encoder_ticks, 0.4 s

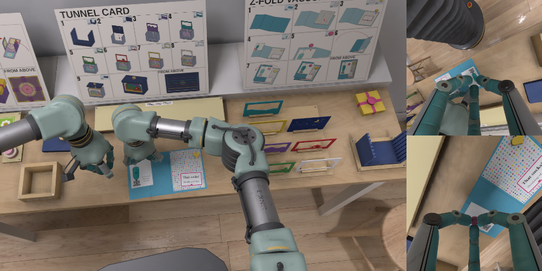R joints 71 9 -86 78 104 -105 -75, 521 0 57, 0 0 -100, -100 6 0, 11, tips 0 -14 132, 13 7 132, -11 6 132. L joints 98 26 -111 94 137 -86 -7, 464 96 163, -23 -11 -97, 5 99 -13, 9, tips 0 13 147, 11 -6 146, -11 -6 147. Torso joints 413. Base. Camera 127 -97 1081, 38 -8 -92, -21 -98 0
2855,2154,1072,2930,3236,849,1194,11,0,-14,132,13,7,132,-11,6,132,3164,2345,789,3123,3605,1064,1966,9,0,13,147,11,-6,146,-11,-6,147,413,0,0,2048

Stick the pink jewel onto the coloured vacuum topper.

2805,2137,1073,2889,3170,894,1151,0,0,-13,131,9,5,130,-7,5,130,3164,2345,789,3123,3605,1064,1966,10,0,13,147,10,-6,147,-11,-6,147,413,0,0,2048
